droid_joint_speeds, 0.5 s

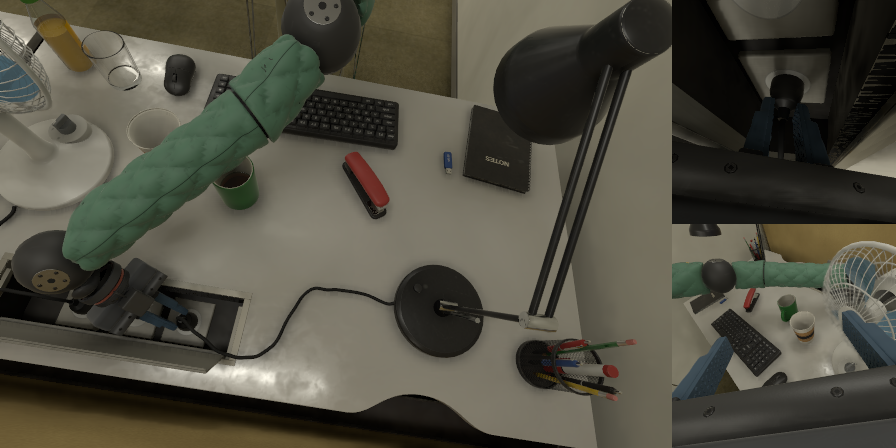R joints -3 49 37 139 -75 76 -15, 505 -389 1162, 53 76 -38, 81 -58 -4, 110. L joints 70 -9 -88 33 -138 92 -63, 990 -73 717, 20 55 -81, -94 34 0, 20. Torso joints 657. Camera 1011 171 1350, -38 3 -92, -15 98 10

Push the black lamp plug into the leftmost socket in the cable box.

[0.00, 0.00, 0.00, 0.00, 0.00, 0.00, 0.00, 0.00, 0.13, -0.02, 0.03, 0.20, 0.07, 0.24, 0.08, 0.68, 0.000]
